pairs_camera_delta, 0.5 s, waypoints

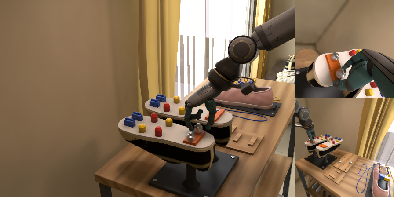R 130 70 861, 7 90 43, -100 7 1, 17, tips 13 19 105, 13 60 105, 5 37 62. Base. Camera 612, -6 -91 -42

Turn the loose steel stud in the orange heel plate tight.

position x=-2 y=-3 z=-1 rotation rx=-4.6 ry=-59.4 rz=-26.9 grip=-1 thumb thumb_x=+0 thumb_y=+0 thumb_z=+0 index index_x=+0 index_y=+0 index_z=+0 middle middle_x=+0 middle_y=+0 middle_z=+0
